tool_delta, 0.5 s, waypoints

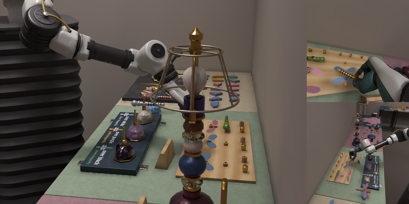R 113 438 1193, 12 98 16, 80 0 -60, 2, tips 15 34 124, 16 56 125, 7 45 63, -10 43 56, -22 41 51. Base. Camera 526, 0 30 95, 100 0 0

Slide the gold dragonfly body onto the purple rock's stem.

R469405456485500571498t502513496i502487495m500500500r500500500l500500500 B500500500
